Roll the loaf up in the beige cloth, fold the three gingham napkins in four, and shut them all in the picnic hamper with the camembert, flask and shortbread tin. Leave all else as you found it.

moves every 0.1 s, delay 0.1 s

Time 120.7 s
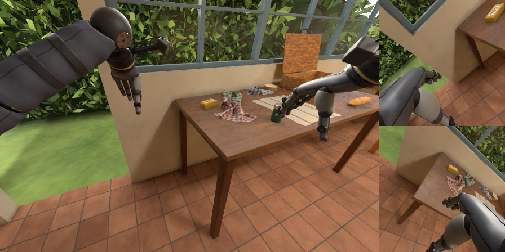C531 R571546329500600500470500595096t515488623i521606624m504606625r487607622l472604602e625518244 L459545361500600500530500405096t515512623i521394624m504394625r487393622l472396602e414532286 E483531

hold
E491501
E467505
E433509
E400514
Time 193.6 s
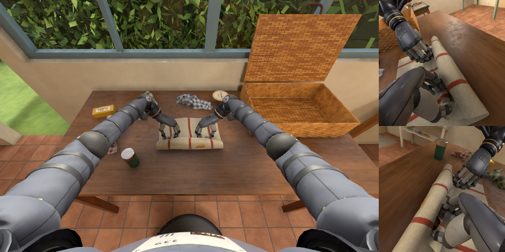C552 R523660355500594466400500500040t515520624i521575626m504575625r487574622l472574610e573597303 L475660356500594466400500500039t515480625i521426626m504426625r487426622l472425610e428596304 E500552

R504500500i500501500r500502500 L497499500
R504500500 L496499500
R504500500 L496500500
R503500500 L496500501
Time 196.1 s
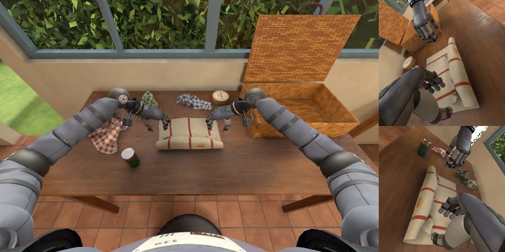C552 R534636352500600499403500525045t515517624i521577626m504577625r487577622l473579609e606595288 L464636352500600500403500474045t514483625i521423626m504424625r487423622l472421609e394592287 E500552

R501500501
L500500500
hold
Rt500496500i500503500m500504500r500504500l500504500 Lt501503500i500497500m500497500r500497500l500497500
R499500499500501500500t500488500i500512500m500512500r500512500l500509500 L499499499500499500500t501511500i500489500m500488500r500489500l500489500
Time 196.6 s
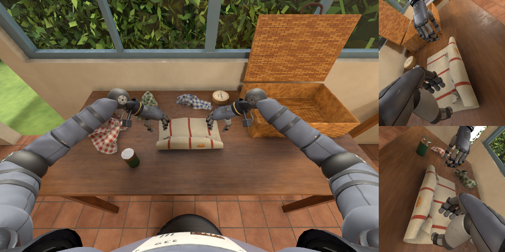C552 R534636352500600500403500525045t515517624i521577626m504577625r487577622l473579609e606595287 L464636352500600500404500474045t514483625i521423626m504424625r487423622l472421609e393592286 E500552

R498500497501503501500t500480500i500520500m500520500r500517500l500514498 L496498498500497500500t500512500i500488500m500488500r500488500l500489500
R495500493502507503500t500476499i500524499m500524500r500520500l500517495 L491496495501493499500
R492499490503511505500t501482498m500517500r500518500l500513495 L486493492502489498500l500498499
R489499487503513506500l499510495 L482492489502487498500
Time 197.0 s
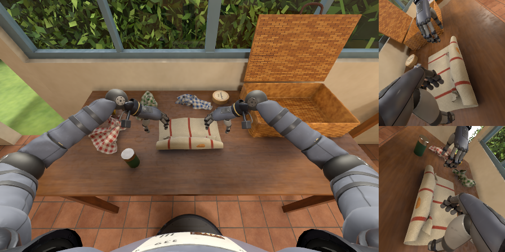C552 R534636351499600501404499529077t515501625i521594626m504593626r487592622l472592608e608596284 L463636351500600500404500471066t515493625i521412626m504412625r487412622l472410609e390591283 E500552

R488498486503515506500 L480491489502486499500
R488498486504515506500t500499500i500501500 L480491489501485499500
R488499487504515506500 L480491490501485498500
R488500486504515506500 L480491489502485498500
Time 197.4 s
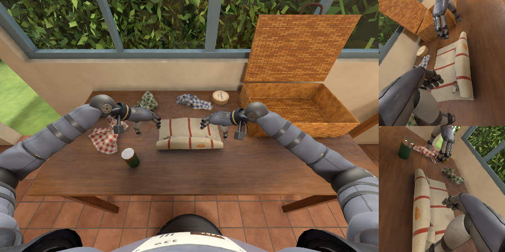C552 R528635346490599508414488550096t515488623i521606624m504606626r487606622l472604602e611600277 L454632347502600504414504450070t515495625i521411626m504411625r487410622l473412610e382588274 E500552

R487500486504515506500 L480491489502485498500
R486500486504515506500 L480491489502485498500
R485501487504515505500e490521482 L481491489501485499500e484481479
R484504489505515504500e484525482 L481491489501485499500
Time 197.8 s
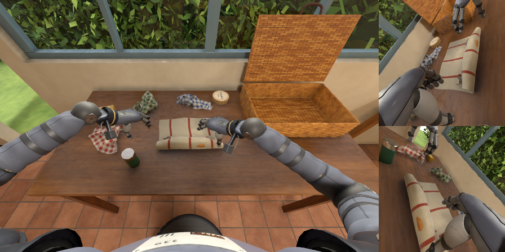C552 R522635340484597516429477566096t515488623i521606624m504606626r487606622l471604602e610607269 L446628342504600507427508432070t515495625i521411626m504411625r487410622l473412610e374583263 E500552

R482505489506515503500e476529479 L480491489502485498500
R482506489506516503500 L480491489502485498500
R481505489506516503500 L480490489502485499500
R481506489505516502500 L481491489501485499500
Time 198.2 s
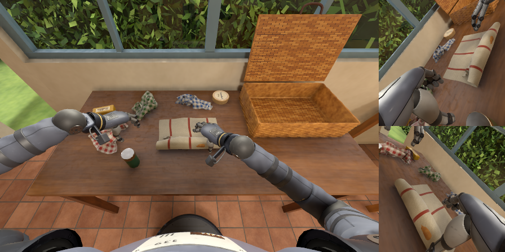C552 R515637336483595527447468579096t515488623i521606624m504606626r487606622l471604602e601618259 L437623337504599511445512417070t515495625i521411626m504411625r487410622l473412610e367573253 E500552

R482506489505516502500 L481491489501485498500
R482506490506516502500 L480491489502485498500
R482505490506516502500 L481491489502486499500
R482505490505514502500e463513475 L482492490501486499500
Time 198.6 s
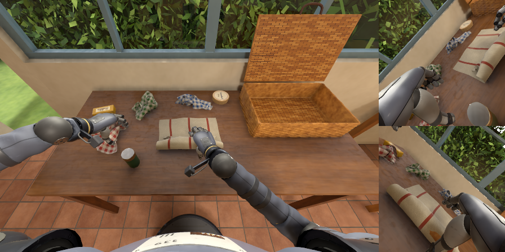C552 R507639331487592538469460586096t515488623i521606624m504606626r487606622l471604602e584629247 L429619333504599515465515408070t515495625i521411626m504411625r487410622l473412610e364563245 E500552

R484505491505513501500e473507484 L485492491501488498500
R490503494504509501500e485503494 L490494495501492499500
R495502497502505500500e495501501 L495498497500495500500
L499500499500498500500
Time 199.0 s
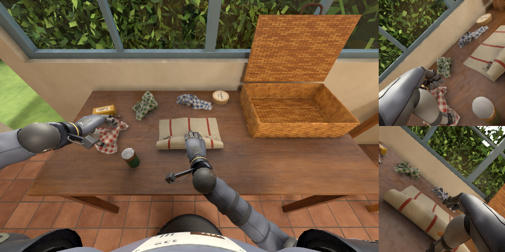C552 R501641328493588546486453587096t515488623i521606624m504606626r487607622l471604602e572633240 L422616330503598517481517403070t515495625i521411626m504411625r487410622l473412610e363553240 E500552

R500500500500500500500
L499500500
hold
hold
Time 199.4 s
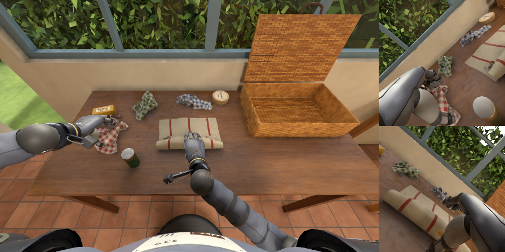C552 R501641328493588546488453587096t515488623i521606624m504606626r487607622l471604602e572633240 L422616329503598517483518403070t515495625i521411626m504411625r487410622l473412610e363552240 E500552

Rt517508502i500507497m500504499r500501499
Rt547539497i502518491m500517497r499508497l499502499
Rt558569480i504530480m501530490r498516494l496506496
Rt536587460i505529477m501537481r496529484l492512490
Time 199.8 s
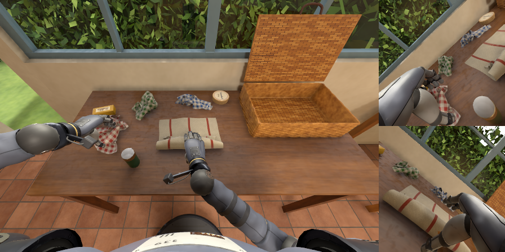C552 R501641328493588546487453587096t537499625i522613621m504612625r487609621l471605602e572633240 L422616329503598517483517403070t515495625i521411626m504411625r487410622l473412610e363552240 E500552

Rt495580455m501525485r497523485l491513488
Rt478550470i502509491m500513490r498515488l493513487
Rt483520489m500507493r499509491
Rt490506499i500504496r499507493l498505494
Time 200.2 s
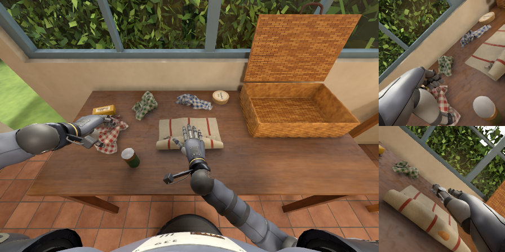C552 R501641328493588546487453587031t566598577i526639602m504649607r483638605l462617592e572633240 L422616329503598517483517403070t515495625i521411626m504411625r487410622l473412610e363552240 E500552

R500501501t496502499i500503496l499502497
R500508502501500500500t497502499i500503496
R500517504502501500500t499501499
R499528506504502501500t499501500i500501499
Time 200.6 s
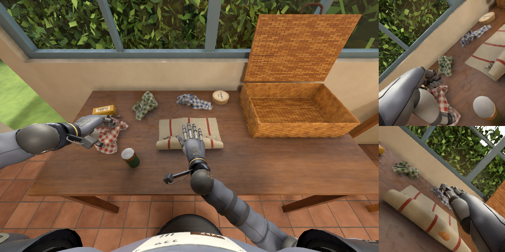C552 R501642328493588547487453587030t557603575i526643598m504653602r483645598l461621588e572633240 L422616329503598517483518403070t515495625i521411626m504411625r487410622l473412610e363552240 E500552

R499535508505502501500t501500500
R499535507505501501500
R499531506504501500500e498501498
R500525504502501500500t499500500e498501501
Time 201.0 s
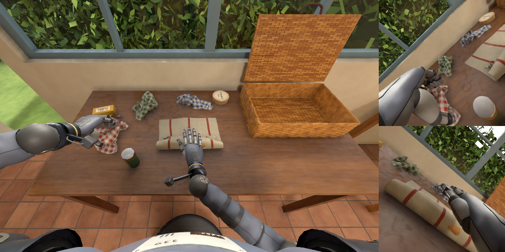C552 R500656332494585553490447584030t557604574i527644597m504653602r483645598l461620588e571633237 L422616329503598517483517403070t515495625i521411626m504411625r487410622l473412610e363552240 E500552

R500519503e498500501
R500514502
R500512502
R500509502
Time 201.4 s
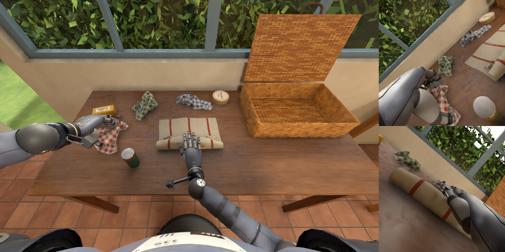C552 R500665333494584554491445583030t556604574i527644597m504653602r483645598l461620588e570633237 L422616329503598517483518403070t515495625i521411626m504411625r487410622l473412610e363552240 E500552

R500507503
R501505505
R500503507
R500501509
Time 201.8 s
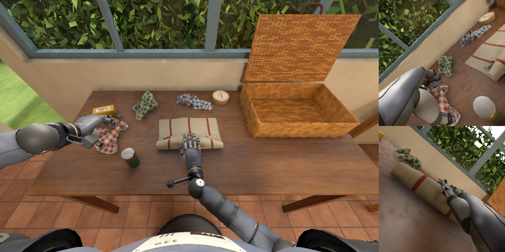C552 R500668334494584554491446583030t556604574i527644597m504653602r483645598l461620588e569634238 L422616329503598517483517403070t515495625i521411626m504411625r487410622l473412610e363552240 E500552

R500501511
R500501511l499503496
R500501511
R500501512
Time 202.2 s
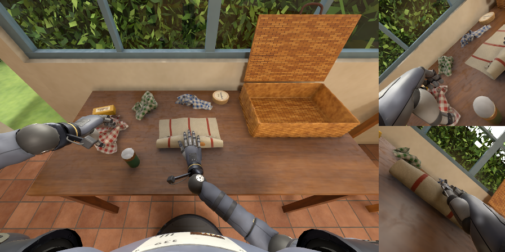C552 R500668339494584554491445583030t556604574i527644597m504653602r483645598l460621587e568634241 L422616329503598517483518403070t515495625i521411626m504411625r487410622l473412610e363552240 E500552

R500501512l500501497
R500501511l500501497
R500501511l500501497
R501501511l500501496
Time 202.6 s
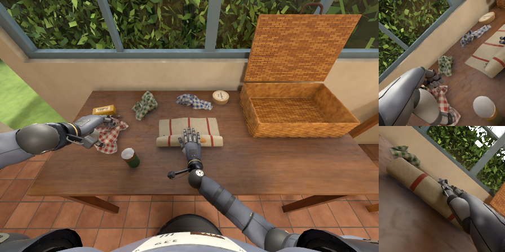C552 R500669343494584554491445583030t556604574i527644597m504653602r483645598l460622586e566633244 L422616329503598517483518403070t515495625i521411626m504411625r487410622l473412610e363552240 E500552

R501501511l500501498
R500501512
R500501511e499499511
R500501509
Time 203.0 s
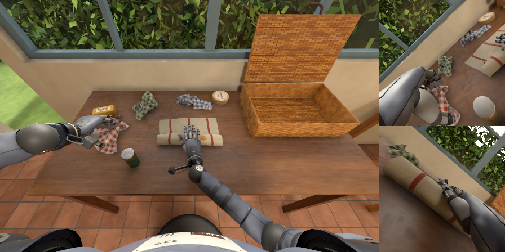C552 R500669349494584554491445583030t556604574i527644597m504653602r483645598l460623585e565633248 L422616329503598517483518403070t515495625i521411626m504411625r487410622l473412610e363552240 E500552

R501501507
Rt500500501
hold
Rt499500501
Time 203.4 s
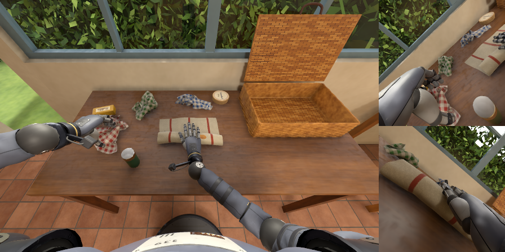C552 R500669352494584554491445583030t556604574i527644597m504653602r483645598l460623585e565633251 L422616329503598517483518403070t515495625i521411626m504411625r487410622l473412610e363552240 E500552

hold
R500501501
R500501503
R501501506t499500501
R501501509
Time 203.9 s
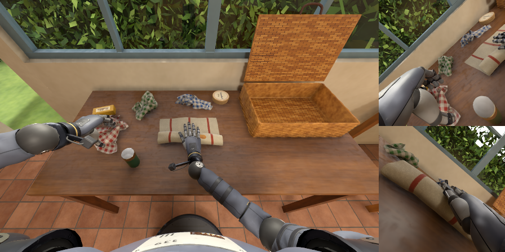C552 R500669352494584554491445583030t556604574i527644597m504653602r483645598l460623585e565633251 L422616329503598517483518403070t515495625i521411626m504411625r487410622l473412610e363552240 E500552

R500501511t498500502
R500501511t500499502
R500500511t498500502
R500500511t497501501
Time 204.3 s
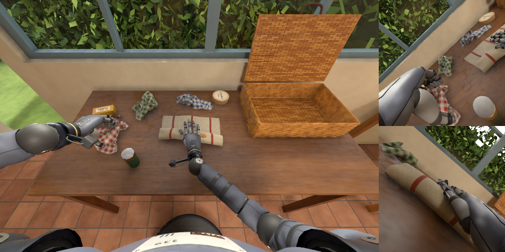C552 R500669356494584554491445583030t556604575i527644597m504653602r483645598l460623585e564632254 L422616329503598517483518403070t515495625i521411626m504411625r487410622l473412610e363552240 E500552

R500501512t498500501
R501501512
R501500511t498500501
R500500511t501499500
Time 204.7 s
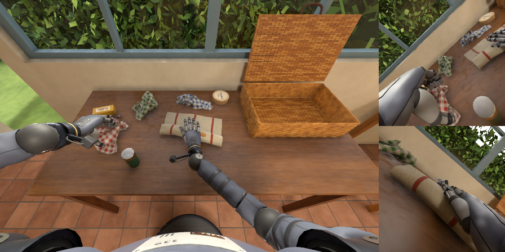C552 R500669361494584554491445583030t554604575i527644597m504653602r483645598l460623585e563631257 L422616329503598517483518403070t515495625i521411626m504411625r487410622l473412610e363552240 E500552

R500500511
R500500512t502499500
R500500512t502500500
R500500511
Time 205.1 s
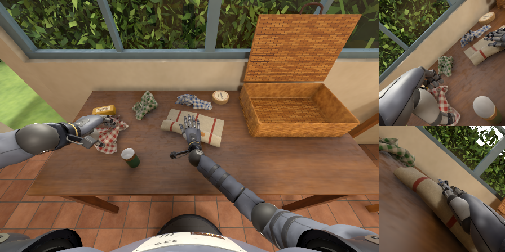C552 R500669366494584554491445583030t555603575i527644597m504653602r483645598l460623585e561631261 L422616329503598517483518403070t515495625i521411626m504411625r487410622l473412610e363552240 E500552

R500500511
R500500511
R500500511e499496511
R500500509
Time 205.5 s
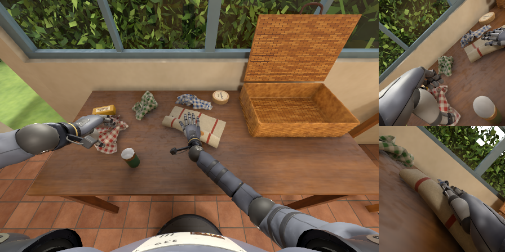C552 R500669371494584554491445583030t556604574i527644597m504653602r483645598l460623585e559629264 L422616329503598517483518403070t515495625i521411626m504411625r487410622l473412610e363552240 E500552

R500500506
R500500503t499500500
hold
hold
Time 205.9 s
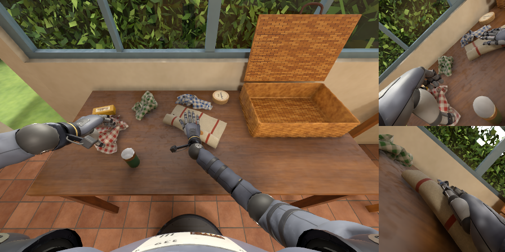C552 R500669373494584554491445583030t556604574i527644597m504653602r483645598l460623585e559628267 L422616329503598517483518403070t515495625i521411626m504411625r487410622l473412610e363552240 E500552

hold
R500499500
R500497500
R500493500499501500500
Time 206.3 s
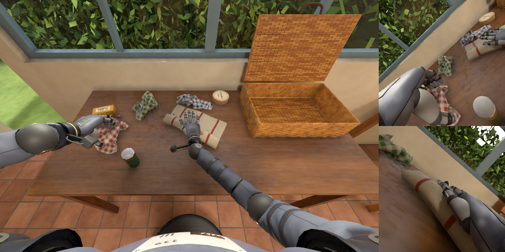C552 R500668373494584554491445583030t556604574i527644597m504653602r483645598l460623585e559628267 L422616329503598517483517403070t515495625i521411626m504411625r487410622l473412610e363552240 E500552

R500489500499502500500
R499485500498502500500
R499485498
R498486495499502500500
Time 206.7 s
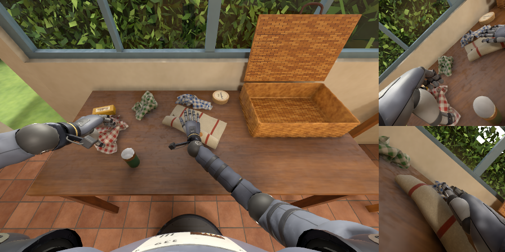C552 R500663373495585552493447585030t555604574i527644597m504653602r483645598l460623585e559628267 L422616329503598517483517403070t515495625i521411626m504411625r487410622l473412610e363552240 E500552

R497489491499503500500
R495492485499503500500
R494495479499504499500
R493497476499504499500
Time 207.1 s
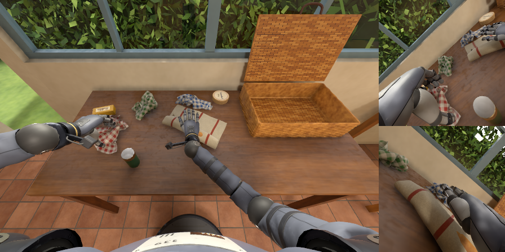C552 R498659368497586551496449586030t555604574i527644597m504653602r482645598l460623585e559629265 L422616329503598517483517403070t515495625i521411626m504411625r487410622l473412610e363552240 E500552

R492497475499504500500e495504485
R492497475500504500500
R493497476500505500500
R493498477499504500500
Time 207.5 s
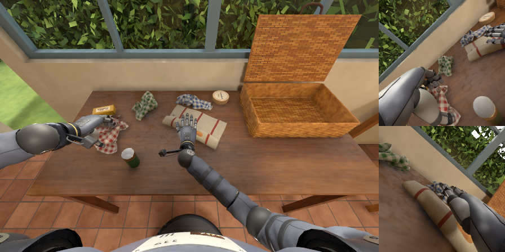C552 R495658357501586551501449586030t555604574i527644597m504653602r482645598l460623585e556631258 L422616329503598517483517403070t515495625i521411626m504411625r487410622l473412610e363552240 E500552

R494498480499503500500
R496499486500502500500
R498499493500502500500
R499500497
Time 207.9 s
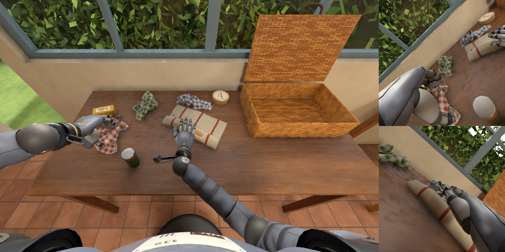C552 R493657349503586550505450586030t555604574i527644597m504653602r482645598l460623585e553633252 L422616329503598517483517403070t515495625i521411626m504411625r487410622l473412610e363552240 E500552

hold
hold
hold
R499504503500501500500e501499506
R498509505500502500500e500498511
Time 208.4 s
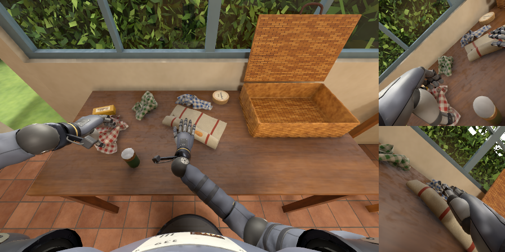C552 R493657349503587550506450586030t555604574i527644597m504653602r482645598l460623585e553633251 L422616329503598517483518403070t515495625i521411626m504411625r487410622l473412610e363552240 E500552

R498514508500504500500e498497516
R497517509500504500500e497495518
R497515508500503500500e497495516
R499512505500502500500e499497511
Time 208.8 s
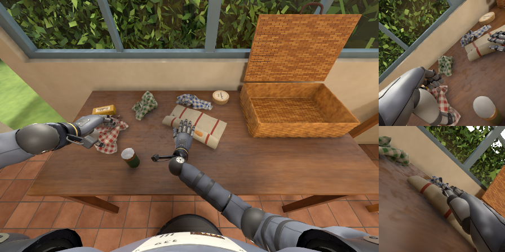C552 R492663352506586550510450586030t555604574i527644597m504653602r482645598l460623585e552631257 L422616329503598517483518403070t515495625i521411626m504411625r487410622l473412610e363552240 E500552

R500509503e500499506
R501508502e500499503
R501507502
R502506503
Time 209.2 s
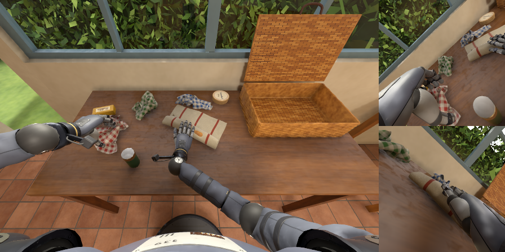C552 R492668354507586550512450586030t555604574i527644597m504653602r482645598l460623585e552630261 L422616329503598517483518403070t515495625i521411626m504411625r487410622l473412610e363552240 E500552

R504503506
R506500509
R506499510
R506500510
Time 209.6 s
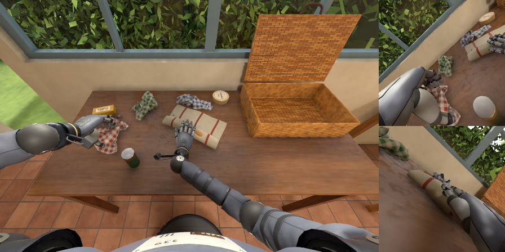C552 R493669356507586550512450586030t555604574i527644597m504653602r482645598l460623585e552630262 L422616329503598517483518403070t515495625i521411626m504411625r487410622l473412610e363552240 E500552

R507499511
R507499511
R506498511
R506498510
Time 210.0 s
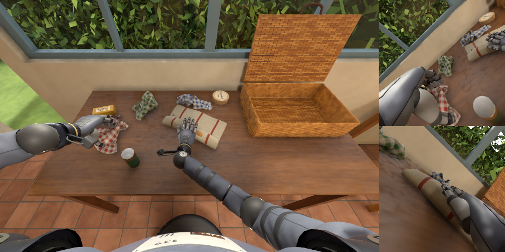C552 R496668361507587550511450586030t555604574i527644597m504653602r482645598l460623585e553629265 L422616329503598517483517403070t515495625i521411626m504411625r487410622l473412610e363552240 E500552

R507498510
R507498511
R506498511
R506499511
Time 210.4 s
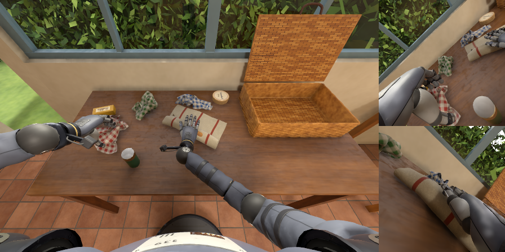C552 R499668366507586550511450586030t555604574i527644597m504653602r482645598l460623585e554628267 L422616329503598517483518403070t515495625i521411626m504411625r487410622l473412610e363552240 E500552

R506499510
R506498511
R506499511
R507500510
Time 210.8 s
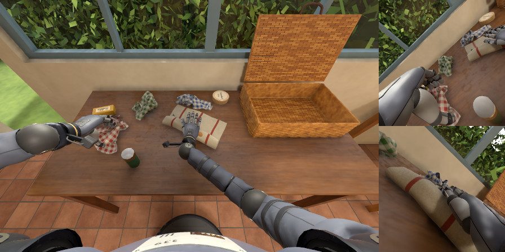C552 R502667371507586550511450586030t555604574i527644597m504653602r482645598l460623585e554627270 L422616329503598517483518403070t515495625i521411626m504411625r487410622l473412610e363552240 E500552

R507500510
R507500511
R506501511
R506501511
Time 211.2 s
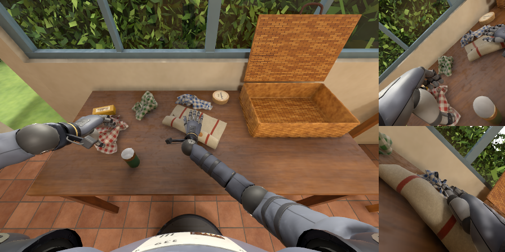C552 R504667376507586550511450586030t555604574i527644597m504653602r482645598l460623585e555626273 L422616329503598517483518403070t515495625i521411626m504411625r487410622l473412610e363552240 E500552

R506501511
R506501510
R505502508
R504501506t499501500
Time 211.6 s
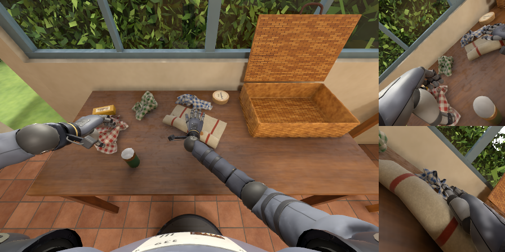C552 R507668380507586550511450586030t555604574i527644597m504653602r482645598l460623585e555624275 L422616329503598517483518403070t515495625i521411626m504411625r487410622l473412610e363552240 E500552

Rt500501500
R502502502
hold
R501502500
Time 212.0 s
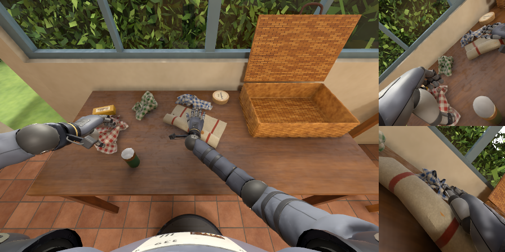C552 R507668381506586550511450586030t555604574i527644597m504653602r482645598l460623585e555624276 L422616329503598517483518403070t515495625i521411626m504411625r487410622l473412610e363552240 E500552

hold
hold
R500499499
R500495498e504500501
R499490497
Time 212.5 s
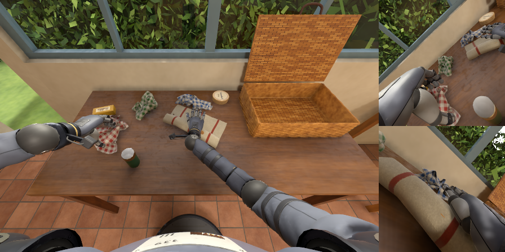C552 R507667381506587550512450586030t555604574i527644597m504653602r482645598l460623585e555624276 L422616329503598517483517403070t515495625i521411626m504411625r487410622l473412610e363552240 E500552

R497486495
R494488489
R491492484
R487497478
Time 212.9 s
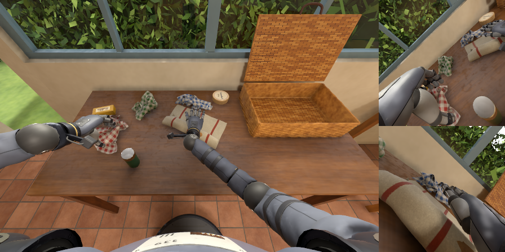C552 R506662378507586550512450586030t555604574i527644597m504653602r482645598l460623585e556625275 L422616329503598517483517403070t515495625i521411626m504411625r487410622l473412610e363552240 E500552

R484500473
R483501471
R484501472
R485502473e496505487
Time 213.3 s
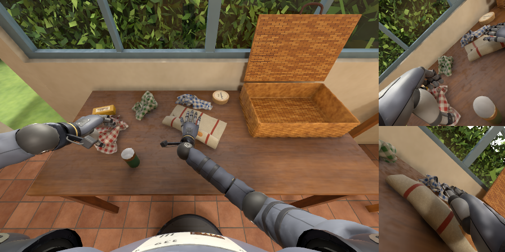C552 R499662366507586550512450586030t555604574i527644597m504653602r482645598l460623585e555628268 L422616329503598517483517403070t515495625i521411626m504411625r487410622l473412610e363552240 E500552

R486503475e496504488
R490508482e496503491
R494513490
R498513497
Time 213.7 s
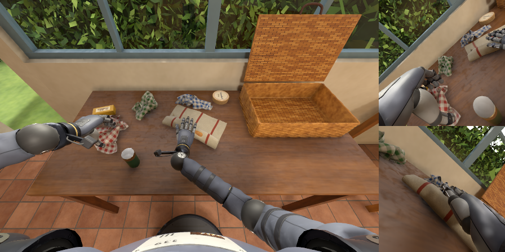C552 R494664357507586550512450586030t555604574i527644597m504653602r482645598l460623585e553630263 L422616329503598517483518403070t515495625i521411626m504411625r487410622l473412610e363552240 E500552

R501511500
R502509502
R502508502
R501506503
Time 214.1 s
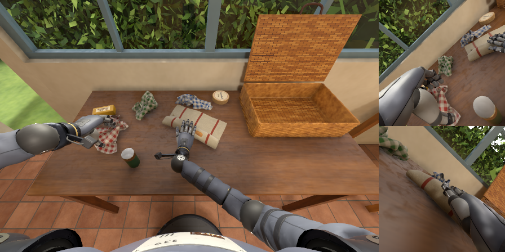C552 R494669357507586550512450586030t555604574i527644597m504653602r482645598l460623585e552630263 L422616329503598517483517403070t515495625i521411626m504411625r487410622l473412610e363552240 E500552

R502505504
R504504506i501498501
R506503509i501498502
R507502511i501497503l500499502
